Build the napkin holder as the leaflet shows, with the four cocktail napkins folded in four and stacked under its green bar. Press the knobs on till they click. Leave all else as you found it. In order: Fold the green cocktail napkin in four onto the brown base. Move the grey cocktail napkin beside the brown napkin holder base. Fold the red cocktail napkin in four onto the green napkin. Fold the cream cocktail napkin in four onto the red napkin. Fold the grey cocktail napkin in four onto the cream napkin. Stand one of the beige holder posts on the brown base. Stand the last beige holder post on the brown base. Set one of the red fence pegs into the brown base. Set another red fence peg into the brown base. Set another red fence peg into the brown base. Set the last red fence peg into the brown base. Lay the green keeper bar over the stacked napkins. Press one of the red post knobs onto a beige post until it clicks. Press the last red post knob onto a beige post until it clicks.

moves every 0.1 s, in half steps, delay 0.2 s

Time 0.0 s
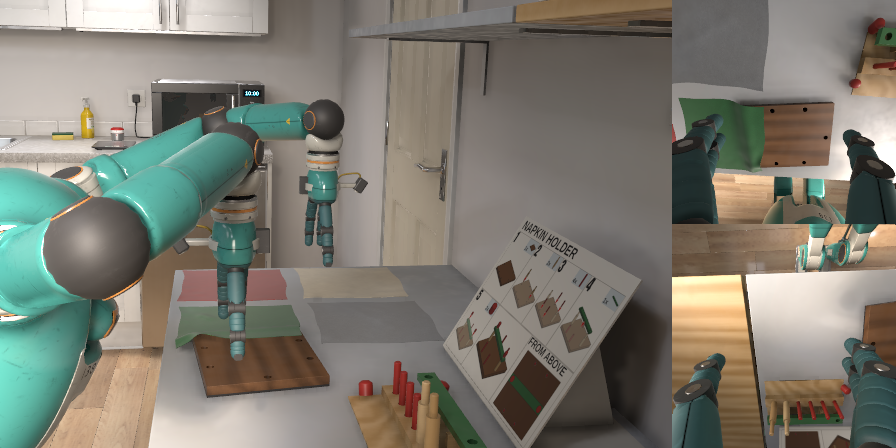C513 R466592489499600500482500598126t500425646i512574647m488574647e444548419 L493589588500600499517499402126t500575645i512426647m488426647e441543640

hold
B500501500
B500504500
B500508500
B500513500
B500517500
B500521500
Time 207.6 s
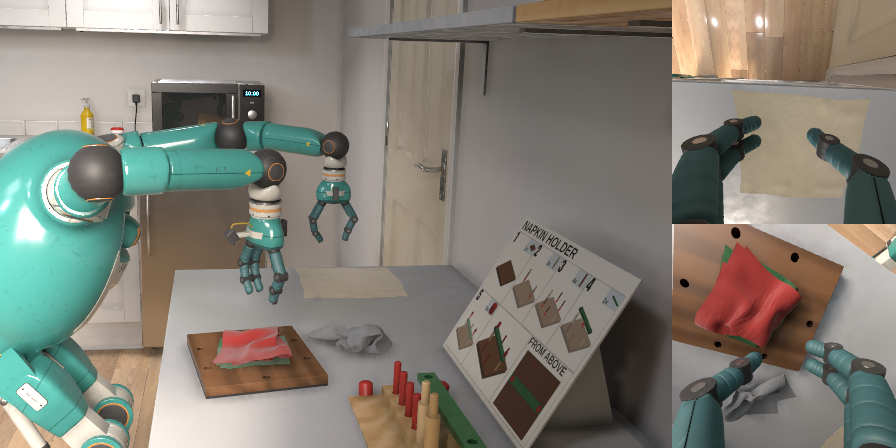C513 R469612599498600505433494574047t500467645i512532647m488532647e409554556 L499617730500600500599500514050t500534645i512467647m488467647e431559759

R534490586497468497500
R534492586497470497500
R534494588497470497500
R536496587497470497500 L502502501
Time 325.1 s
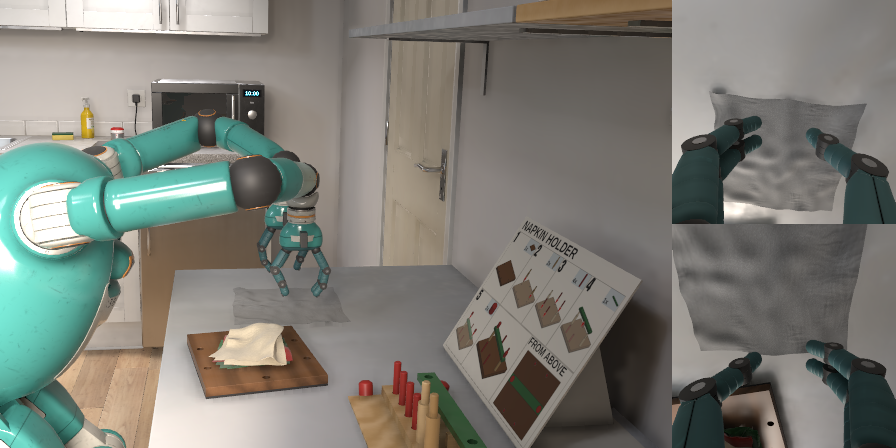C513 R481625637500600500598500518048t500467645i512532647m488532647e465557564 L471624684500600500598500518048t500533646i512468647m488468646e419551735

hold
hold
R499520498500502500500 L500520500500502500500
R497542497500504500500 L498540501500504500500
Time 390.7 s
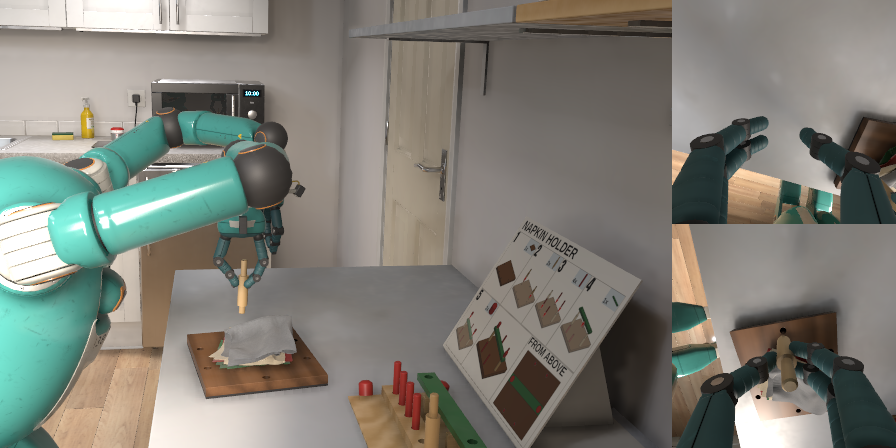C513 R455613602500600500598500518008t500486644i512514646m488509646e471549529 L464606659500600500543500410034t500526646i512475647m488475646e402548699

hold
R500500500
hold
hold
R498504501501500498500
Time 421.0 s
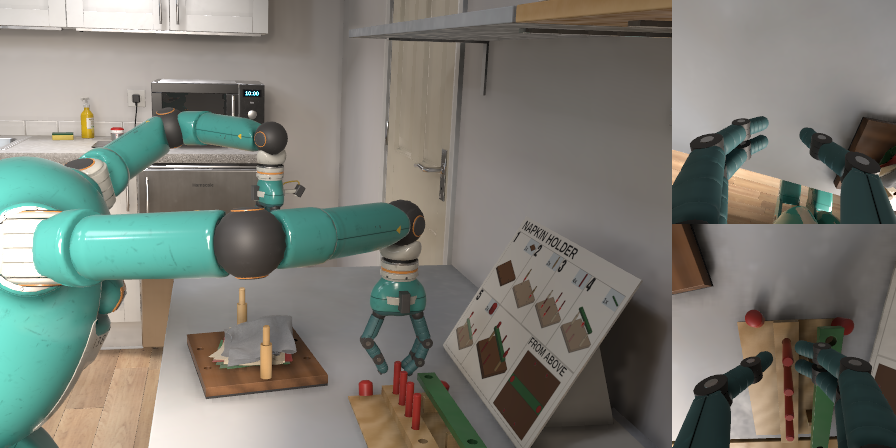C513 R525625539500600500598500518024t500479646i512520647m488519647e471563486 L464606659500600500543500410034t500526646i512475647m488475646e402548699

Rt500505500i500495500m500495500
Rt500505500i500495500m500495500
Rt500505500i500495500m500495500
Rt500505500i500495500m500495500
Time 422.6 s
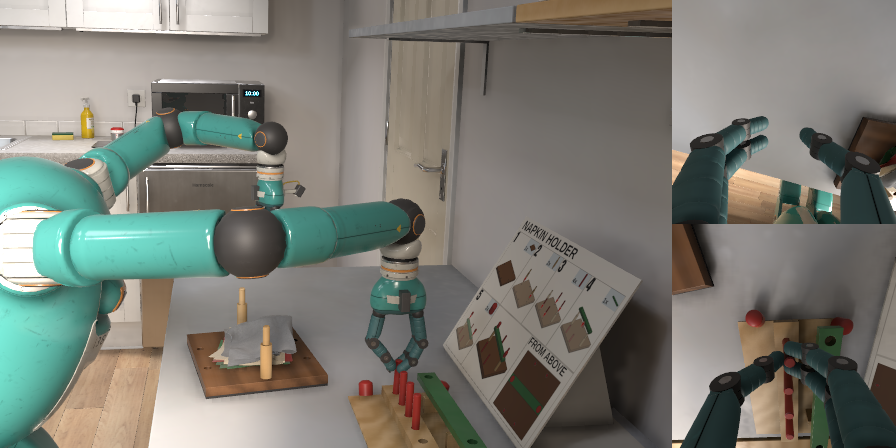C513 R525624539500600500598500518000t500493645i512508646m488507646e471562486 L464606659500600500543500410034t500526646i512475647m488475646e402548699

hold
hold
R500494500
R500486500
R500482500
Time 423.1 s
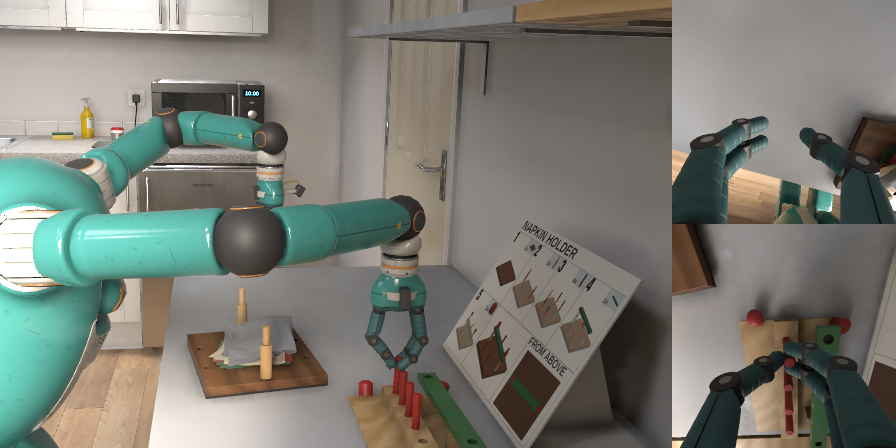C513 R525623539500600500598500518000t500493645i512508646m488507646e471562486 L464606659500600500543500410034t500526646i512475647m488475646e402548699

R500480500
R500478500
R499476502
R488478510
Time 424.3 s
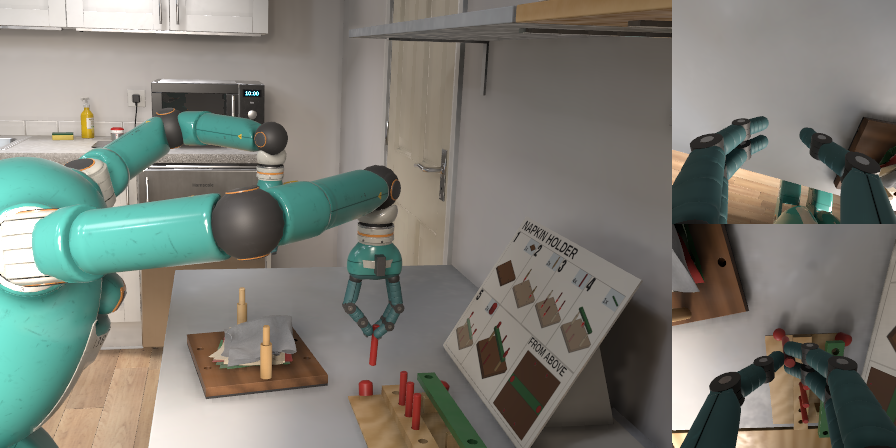C513 R513612550500600500598500518000t500493645i512508646m488507646e471556488 L464606659500600500543500410034t500526646i512475647m488475646e402548699

R451500546
R451502546
R450502544
R454502541502500501500
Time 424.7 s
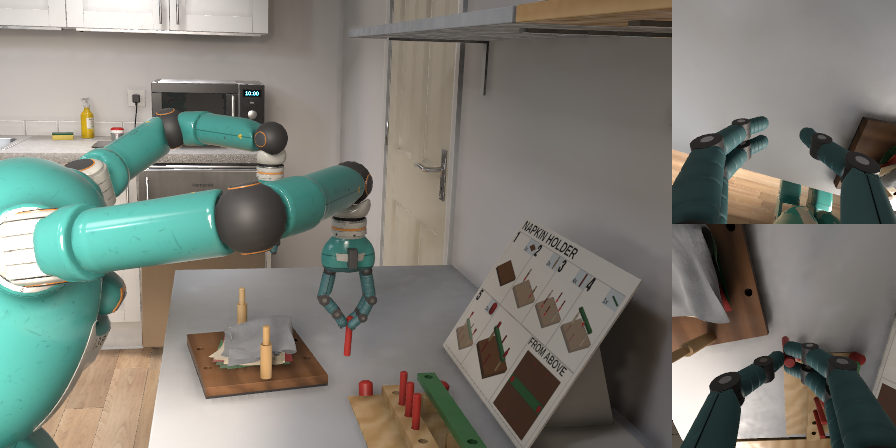C513 R502613560500600500598500518000t500493645i512508646m488507646e472555492 L464606659500600500543500410034t500526646i512475647m488475646e402549699

R457504538
R462508532e503496518
R468512526e503496516
R473516521
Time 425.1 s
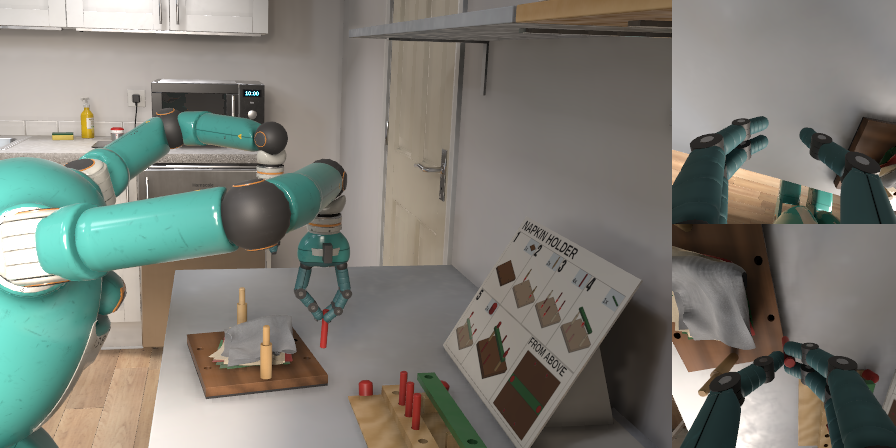C513 R492614568500600500598500518000t500493645i512508646m488507646e473555496 L464606659500600500543500410034t500526646i512475647m488475646e402548699

R475518516
R486510510
hold
hold
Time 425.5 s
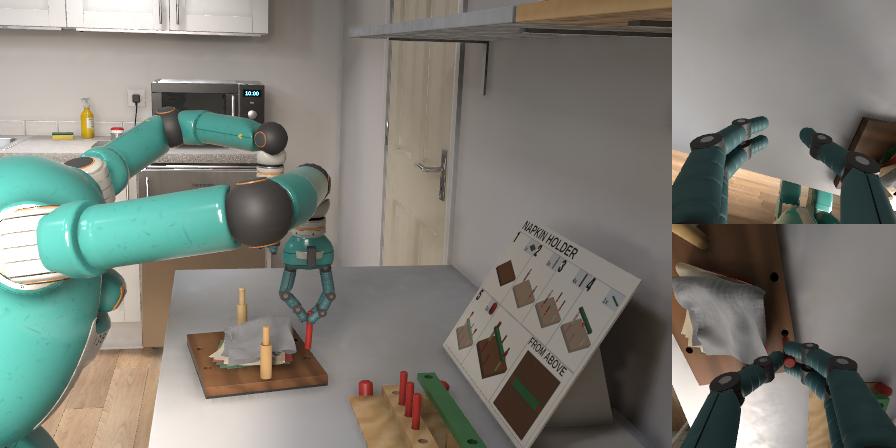C513 R487617572500600500598500518000t500493645i512508646m488507646e473555498 L464606658500600500543500410034t500526646i512475647m488475646e402548699

hold
R500504500499500498500
R498510501501500496500
R498512501500500494500
R499512498500500494500
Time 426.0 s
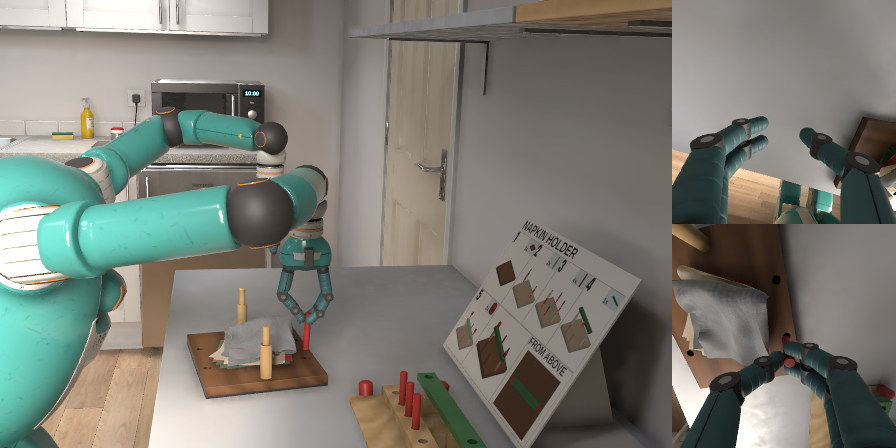C513 R486617573501600500598499518000t500493645i512508646m488507646e473556498 L464606659500600500543500410034t500526646i512475647m488475646e402548699

R500510500501500496500
R500510500501500496500
R500506500
hold
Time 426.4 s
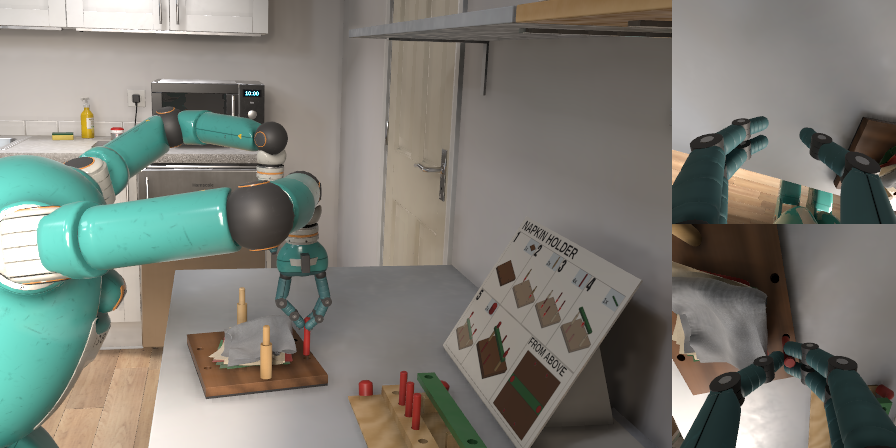C513 R486620573504600501598496518000t500493645i512508646m488507646e473556498 L464606659500600500543500410034t500526646i512475647m488475646e402548699

hold
R500502500
R500504500
R498506501
R498506501
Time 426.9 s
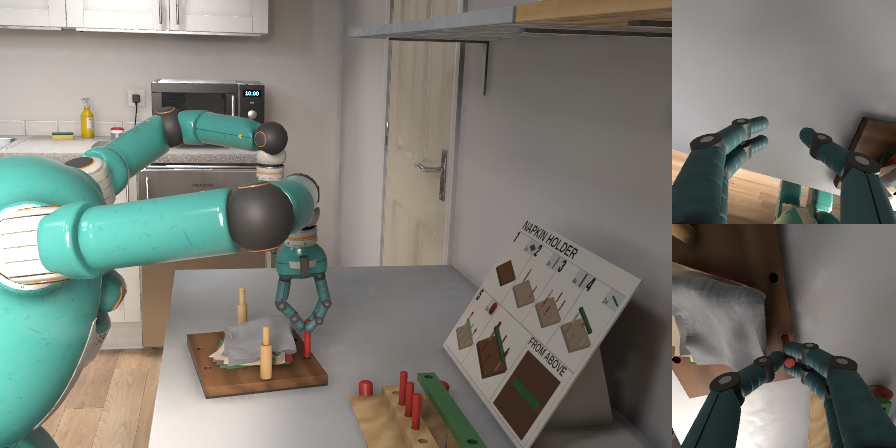C513 R486620573506600501598494518000t500493645i512508646m488507646e473557498 L464606659500600500543500410034t500526646i512475647m488475646e402548699

R500506500
R500508500
R500510500
R500512500
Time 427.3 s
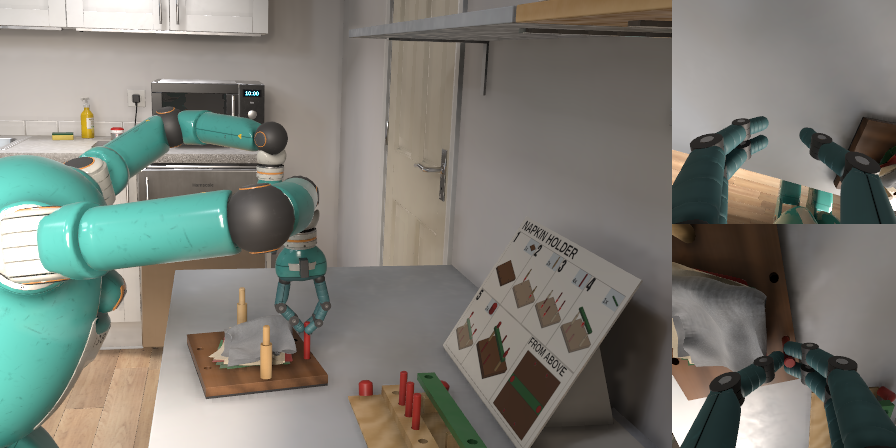C513 R486622573506600501598494518000t500493645i512508646m488507646e473557498 L463606659500600500543500410034t500526646i512475647m488475646e402548699

R502514499
R500514500
R500514500
R499514498
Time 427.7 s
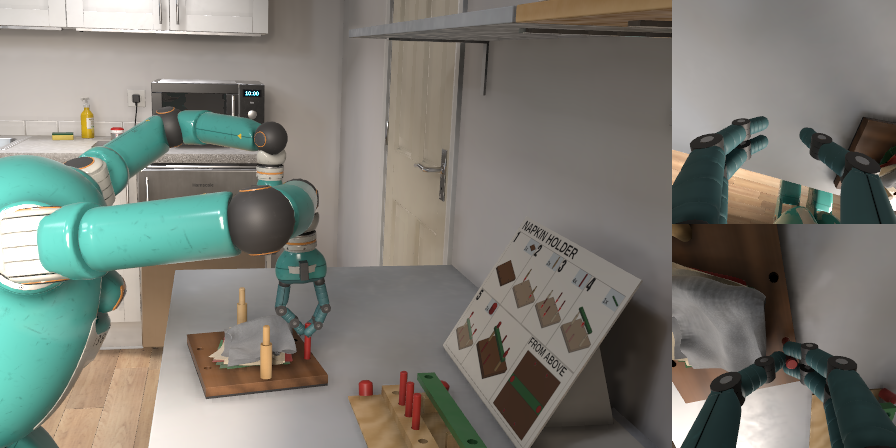C513 R486623573506600501598494518000t500495644i512506645m488505645e474558498 L463606659500600500543500410034t500526646i512475647m488475646e402548699

R499512498t500504498m500497499
R500508500t500504498
R500506500m500497499
R500508500
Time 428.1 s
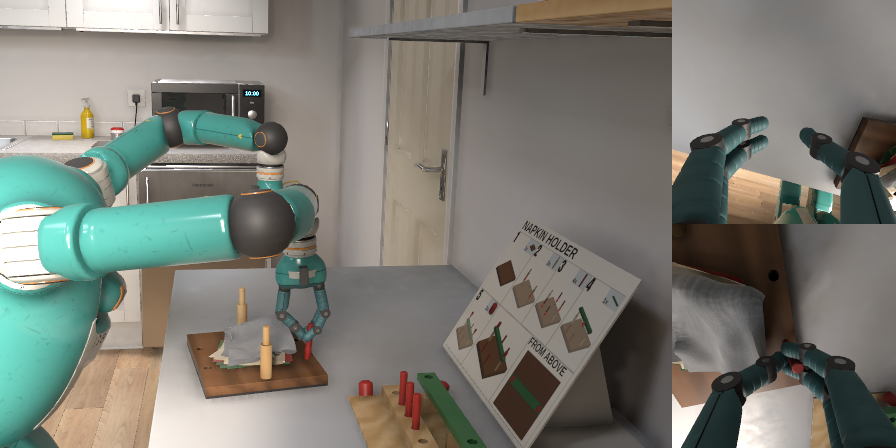C513 R486625573506600501598494518000t500496643i512505645m488505645e474559498 L464606659500600500543500410034t500526646i512475647m488475646e402548699

hold
hold
hold
R498506499
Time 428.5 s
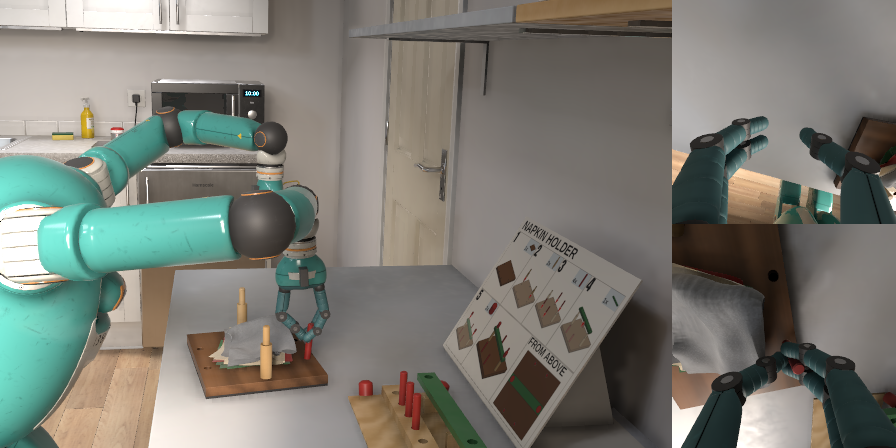C513 R486626573506600501598494518000t500496643i512505644m488504645e474559498 L463606659500600500543500410034t500526646i512475647m488475646e402548699

R495504497
R494504495
R495504497
R496506499
R498508499
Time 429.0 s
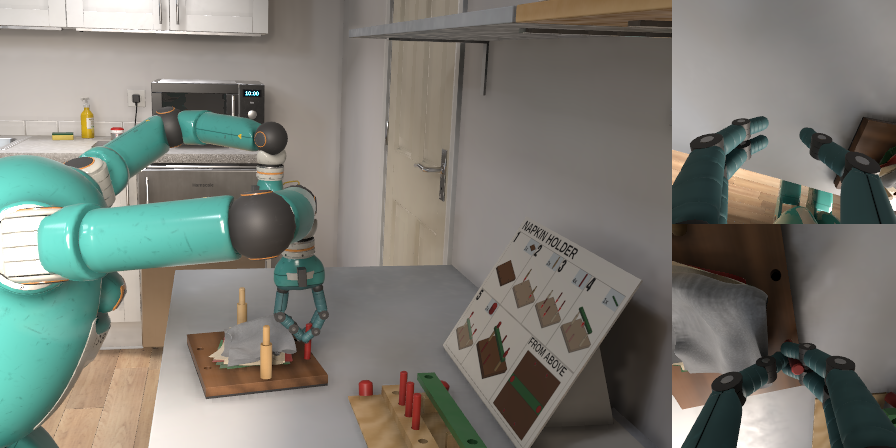C513 R485626572506600501598494518000t500496643i512505644m488504645e474559498 L463606659500600500543500410034t500526646i512475647m488475646e402548699

R499512498
R499510498
hold
R500502500
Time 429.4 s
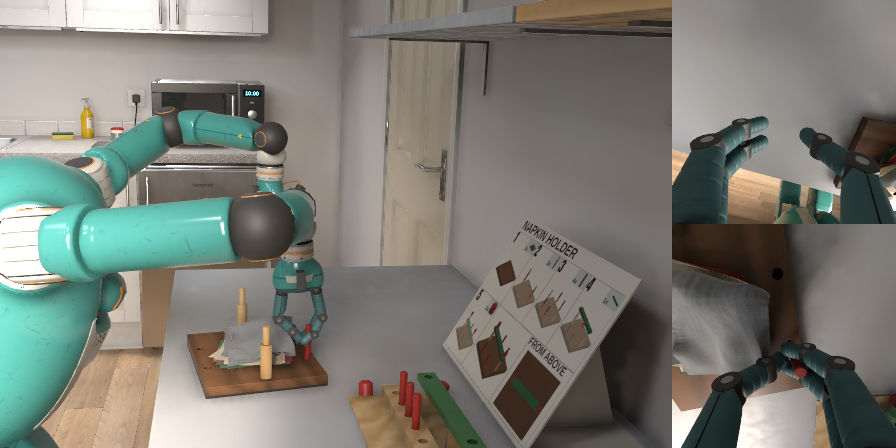C513 R485627572506600501598494518000t500496643i512505645m488504645e474560498 L464606659500600500543500410034t500526646i512475647m488475646e402548699

hold
hold
hold
hold
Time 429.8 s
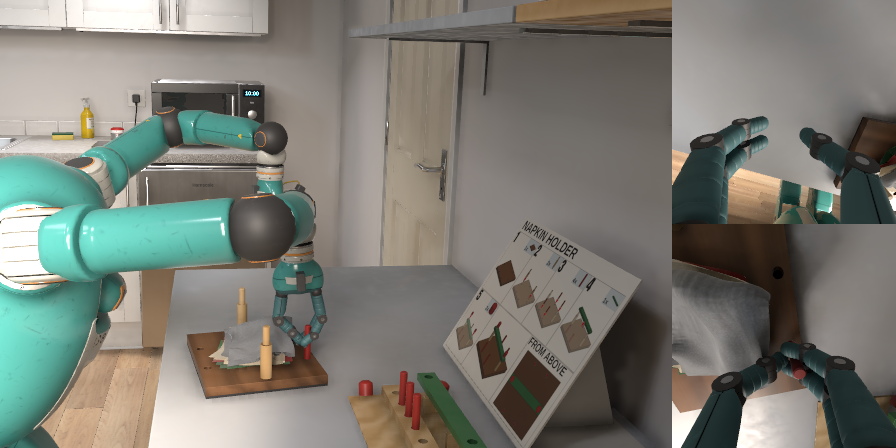C513 R485627572506600501598494518000t500496643i512505645m488504645e474560498 L464606659500600500543500410034t500526646i512475647m488475646e402548699

hold
hold
hold
hold
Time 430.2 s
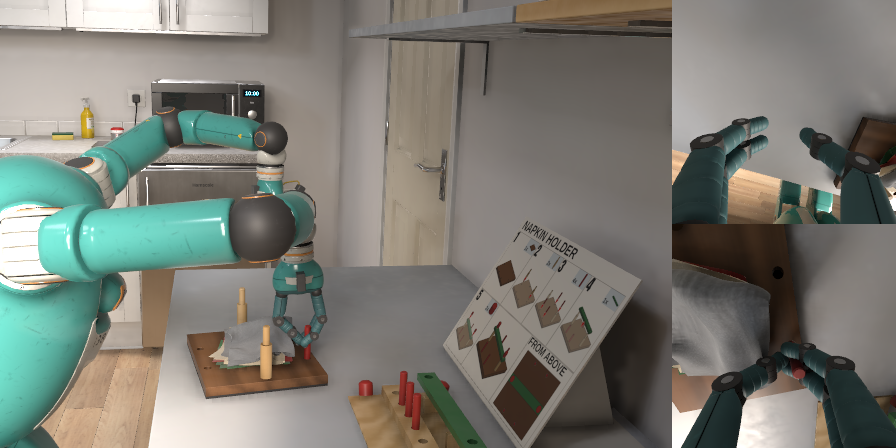C513 R485628572506600501598494518000t500496643i512505645m488504645e474560498 L464606659500600500543500410034t500526646i512475647m488475646e402548699

R500502500i500497499
R498504501
R498506501
R498508501
R500510500
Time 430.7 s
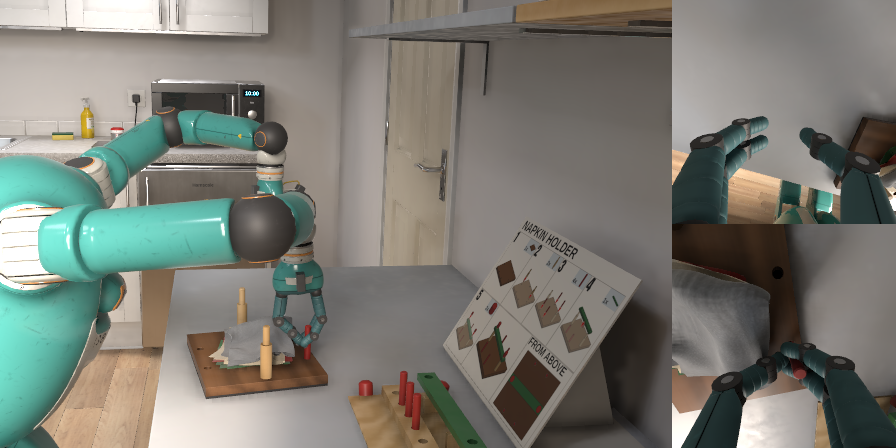C513 R485628572506600501598494518000t500496643i512505645m488504645e474560498 L464606659500600500543500410034t500526646i512475647m488475646e402548699

R500510500
hold
hold
Ri500505501m500506502
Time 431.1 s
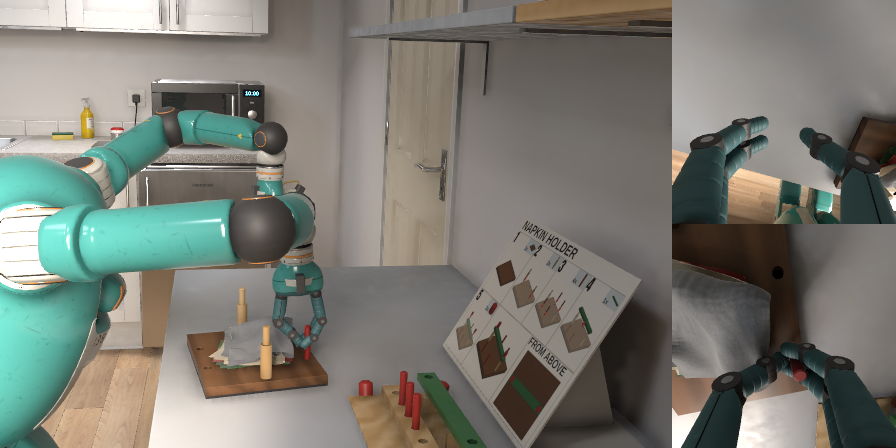C513 R485628572506600501598494518000t500496643i512504644m488504645e474561498 L463606659500600500543500410034t500526646i512475647m488475646e402548699

hold
Rm500507503
Ri500506502m500507502
Ri500507502m500507502
Ri500506502m500507502
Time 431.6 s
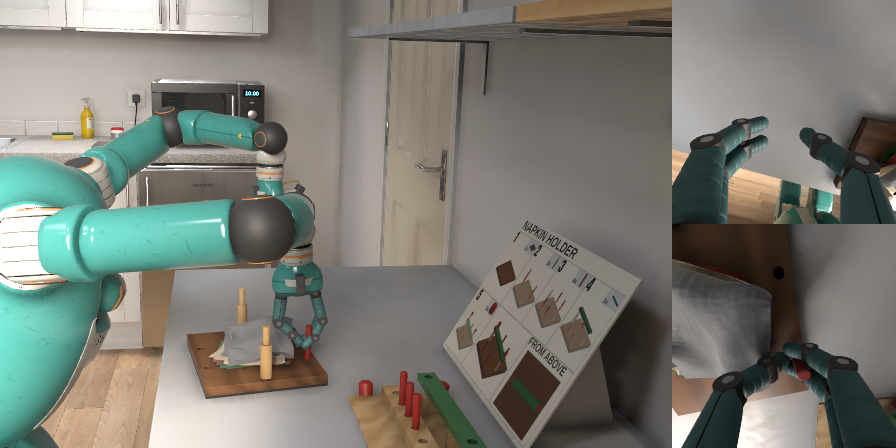C513 R485629572506600501598494518000t500498643i512507645m488508646e474561498 L463606659500600500543500410034t500526646i512475647m488475646e402548699

hold
hold
hold
Rt500493503i500496500
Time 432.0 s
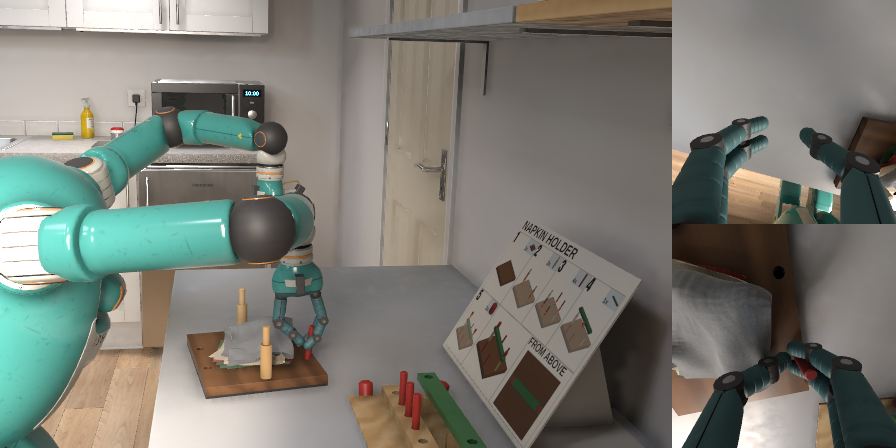C513 R485629572506600501598494518000t500499642i512511646m488512647e474561498 L463606659500600500543500410034t500526646i512475647m488475646e402548699

Ri500497500
Rt500493502i500497500
Rt500494501i500496499
Rt500494501i500496499m500502501
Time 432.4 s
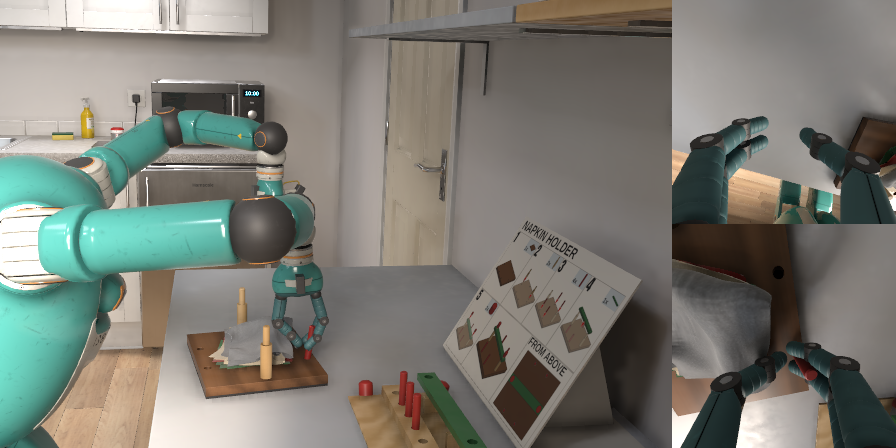C513 R485629572506600501598494518000t500494644i512510646m488512647e474561498 L463606659500600500543500410034t500526646i512475647m488475646e402548699

Rt500495501i500495499
hold
hold
hold
hold
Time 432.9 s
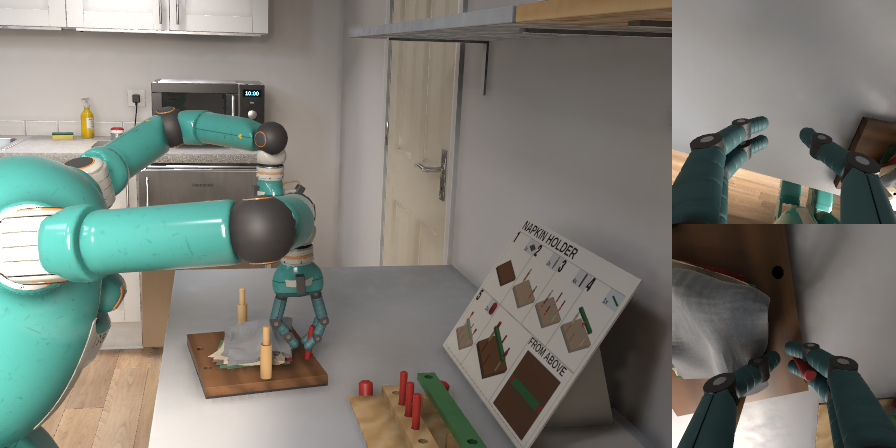C513 R485629572506600501598494518006t500487645i512509646m488511647e474561498 L464606659500600500543500410034t500526646i512475647m488475646e402548699

Ri500503500m500498500
hold
Rm500499500
Ri500503499
hold
hold
R500502500
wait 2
R498502501i500513504
R498502499i500520505
Ri500525504
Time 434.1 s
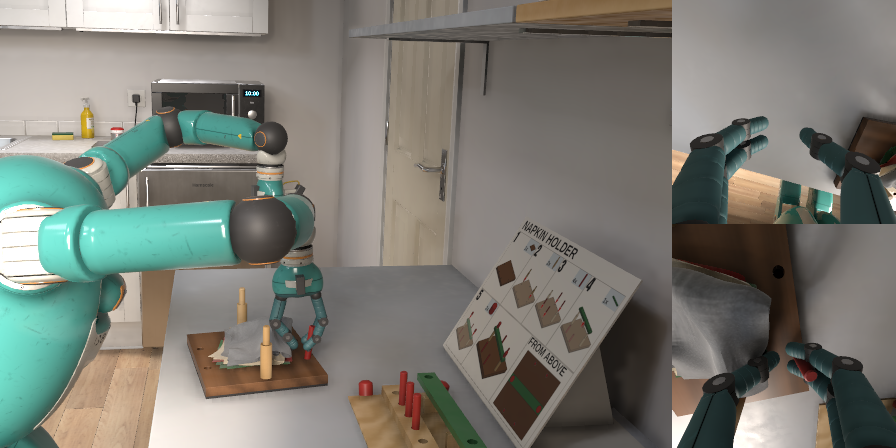C513 R485629572506600501598494518007t500487645i512510644m488511647e474561498 L464606659500600500543500410034t500526646i512475647m488475646e402548699

Ri500522502
Ri500509500
Ri500490499
Ri500484498
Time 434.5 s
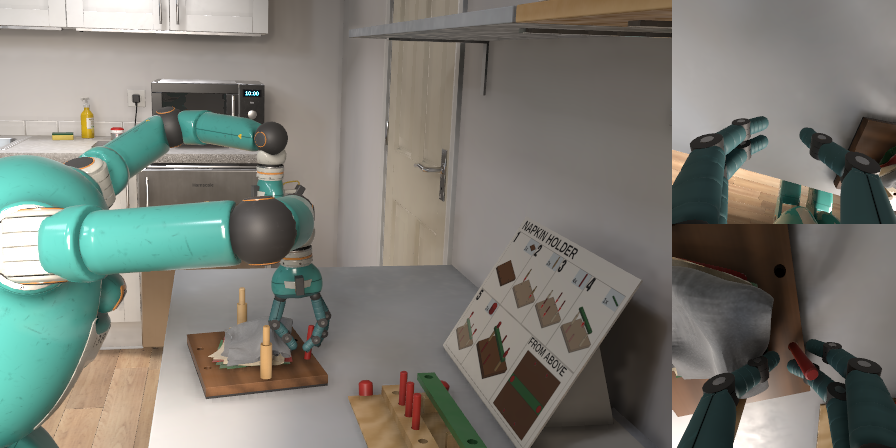C513 R484629572506600501598494518019t500487645i512535649m488510647e474561497 L464606659500600500543500410034t500526646i512475647m488475646e402548699

Ri500494498m500490495
Ri500499498m500482490
Ri500500498m500479488
Ri500499498m500481487
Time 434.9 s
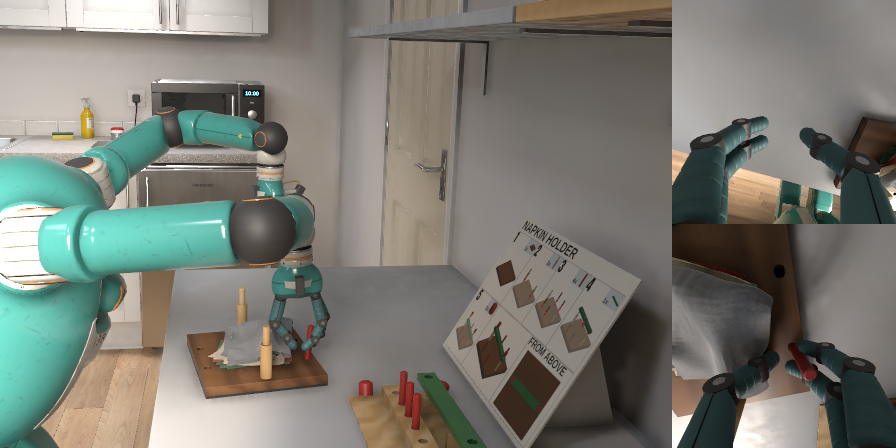C513 R485629572506600501598494518011t500486645i512525647m488505644e474561498 L464606659500600500543500410034t500526646i512475647m488475646e402548699

Rm500488488
Ri500498500m500494492
Ri500498501m500502497
Ri500498503m500510504
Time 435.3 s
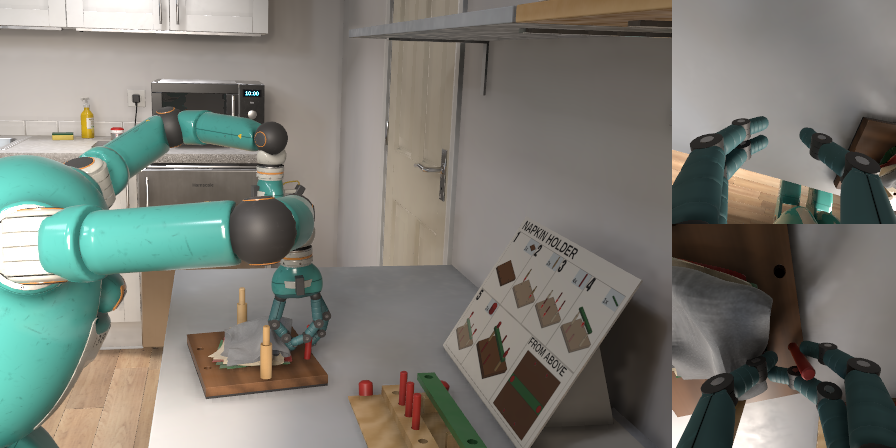C513 R485629572506600501598494518005t500484646i512525645m488489633e474561498 L464606659500600500543500410034t500526646i512475647m488475646e402548699

Rm500516509
Ri500498502m500518511
hold
Ri500500497m500493498
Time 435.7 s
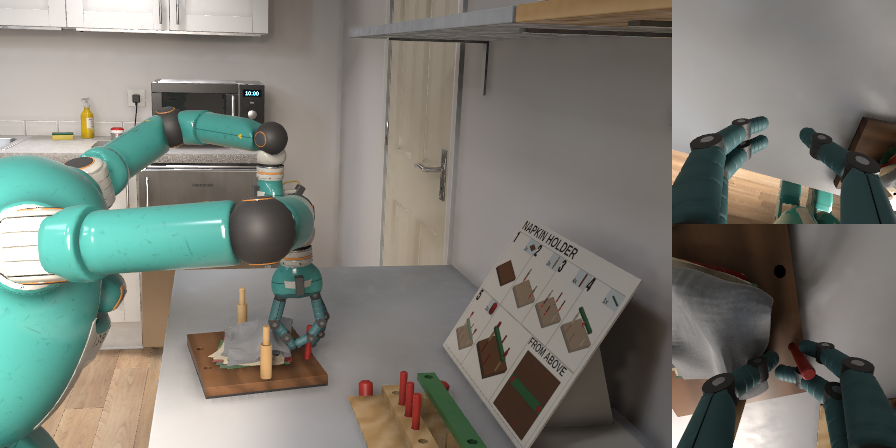C513 R484629572506600501598494518009t500486645i512524648m488501639e474561498 L464606659500600500543500410034t500526646i512475647m488475646e402548699

Ri500503496m500489496
Ri500509498m500507503
Ri500516501m500521506
Ri500510503m500523506
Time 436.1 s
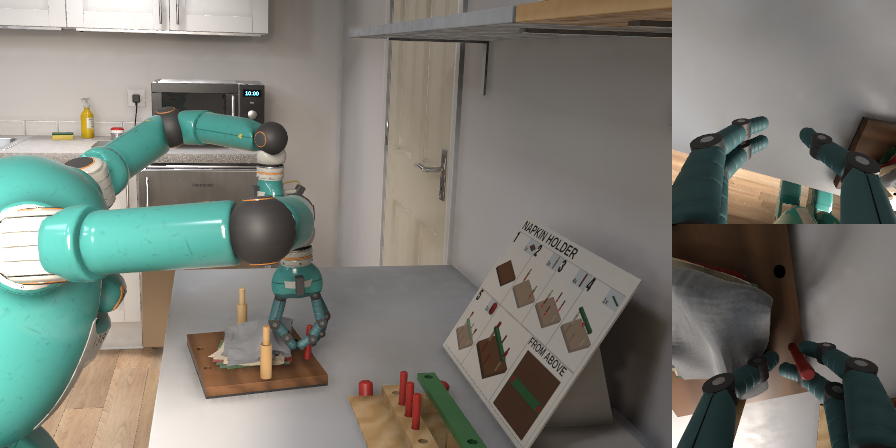C513 R485629572506600501598494518011t500486645i512527646m488502642e474561498 L464606659500600500543500410034t500526646i512475647m488475646e402548699

Ri500502502m500520502
Ri500496501m500518500
Ri500497500m500509500
Ri500499499m500503500
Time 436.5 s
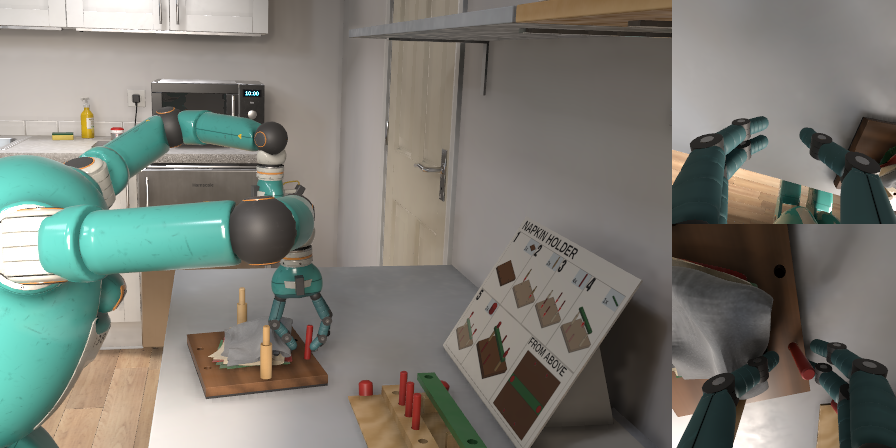C513 R484629572506600501598494518028t500486645i512536648m488526647e474561498 L464606659500600500543500410034t500526646i512475647m488475646e402548699

Rm500499500
hold
Ri500501499
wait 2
R500496500
R502492501
R502490501
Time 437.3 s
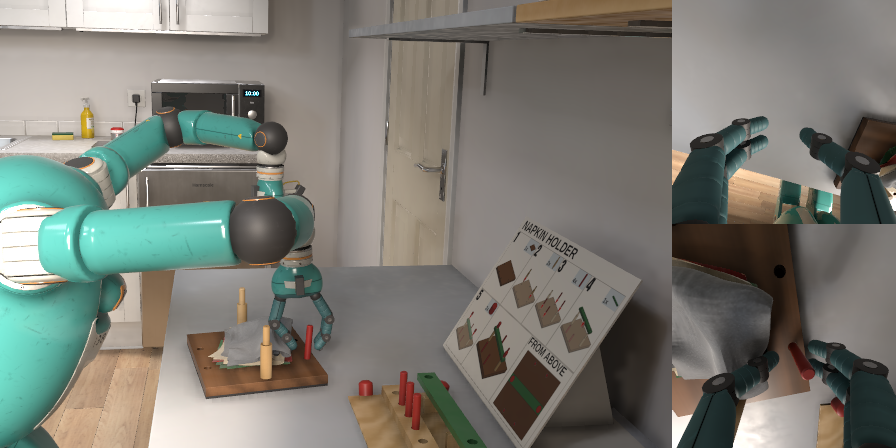C513 R484629572506600501598494518030t500486645i512534647m488532647e474561498 L464606659500600500543500410034t500526646i512475647m488475646e402548699

R502490501
R502490499e499488502
R502490499
R502484499
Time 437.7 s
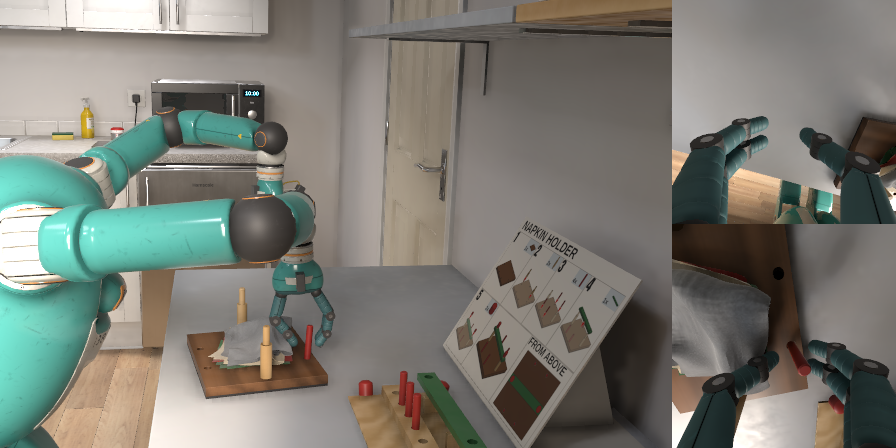C513 R485627572506600501598494518030t500486645i512535647m488532647e474560498 L464606659500600500543500410034t500526646i512475647m488475646e402548699

R504478501501500502500
R504476499499500504500
R504476499499500504500
R504476499499500504500
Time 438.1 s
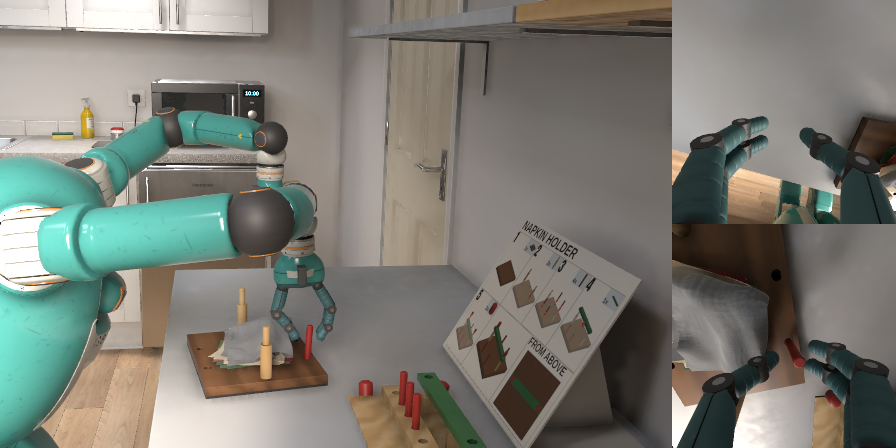C513 R486623572505600501598495518030t500486645i512535647m488532647e473558498 L464606659500600500543500410034t500526646i512475647m488475646e402548699

R504476499499500504500
R504476501499500504500
R502478501
R502486499
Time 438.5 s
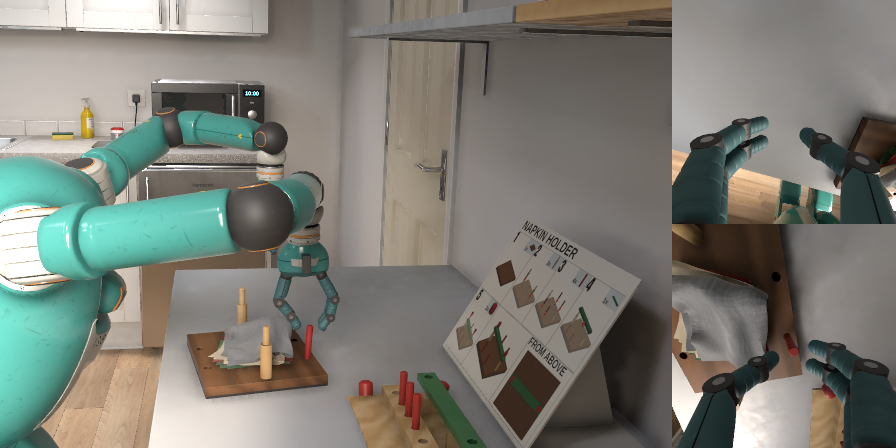C513 R486619572502600500598498518030t500486645i512535647m488532647e473556498 L464606659500600500543500410034t500526646i512475647m488475646e402548699

hold
R500500500
hold
R500502500t500491500i500496500m500495500
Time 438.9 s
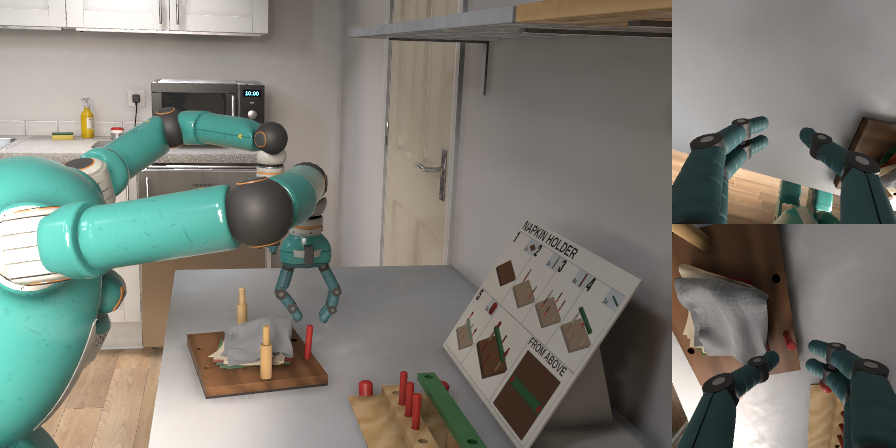C513 R487616572501600500598499518030t500486645i512535647m488532647e473555498 L464606659500600500543500410034t500526646i512475647m488475646e402548699

R504506501i500488500
R510510499i500488500m500495500
R513512500i500495500m500494500
R511512501m500499500
R506514500t500504499i500498499m500497499
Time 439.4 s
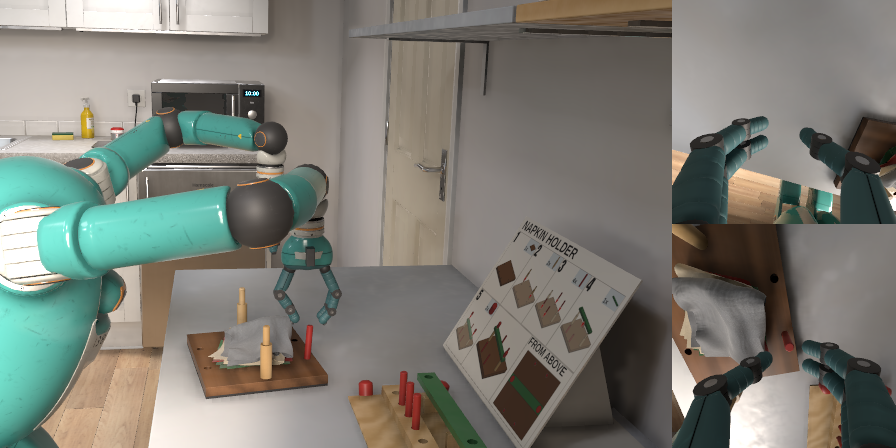C513 R488617572501600500598499518031t500478646i512524647m488527647e473556498 L464606659500600500543500410034t500526646i512475647m488475646e402548699

R502518499t500499500i500497500m500497500
R500520500t500499500
R500518500
R500510500
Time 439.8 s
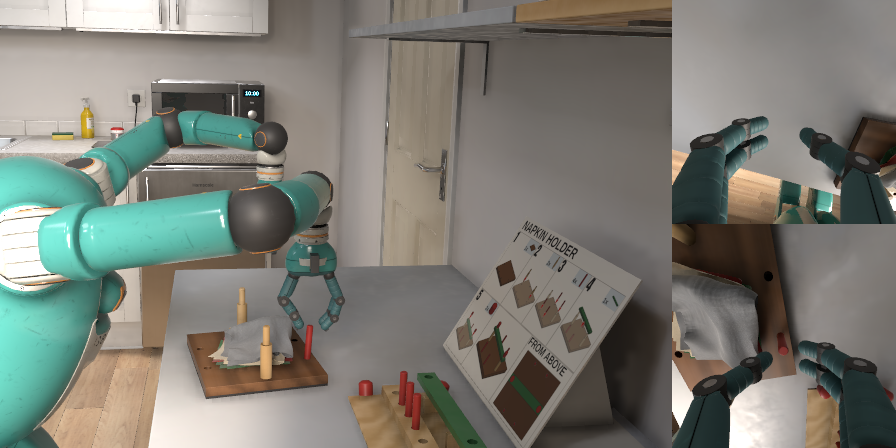C513 R489620572500600500598499518027t500479645i512523646m488524646e474558499 L464606659500600500543500410034t500526646i512475647m488475646e402548699

hold
hold
Rt500504500i500495500m500495500
hold
Rt500505500i500495500m500494500
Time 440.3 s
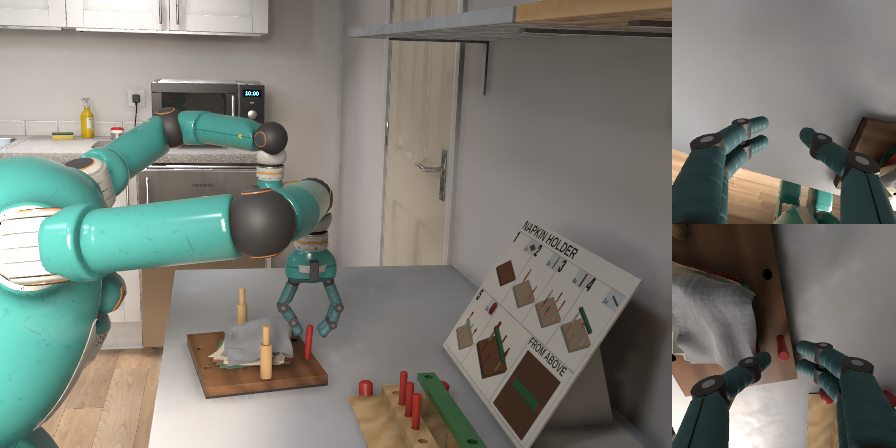C513 R489622572501600500598499518027t500477645i512522647m488522647e474559499 L464606659500600500543500410034t500526646i512475647m488475646e402548699

Rt500505500i500495500m500494500
Rt500504500i500495500m500494500
Rt500504500i500494500m500494500
Rt500504500i500494500m500494500
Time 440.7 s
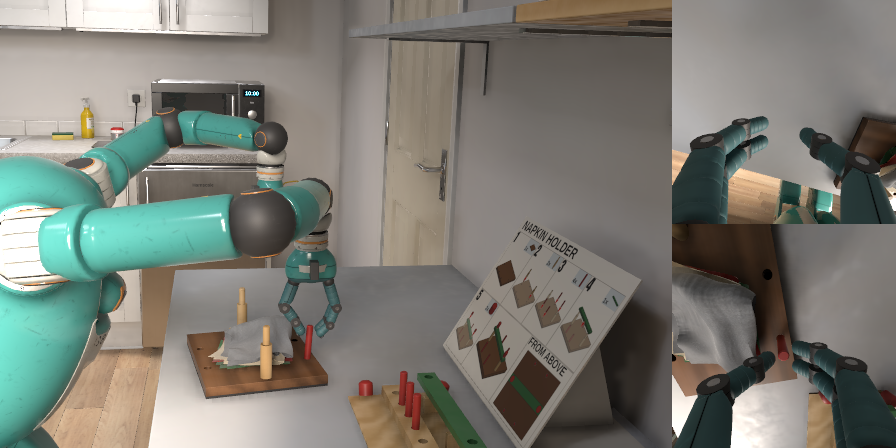C513 R489622572501600500598499518016t500483645i512516647m488516647e474559499 L464606659500600500543500410034t500526646i512475647m488475646e402548699

Rt500504500i500494500m500494500
Rt500505500i500499499m500494499
Rt500506498i500494498m500496498
Rt500516492i500485493m500489494
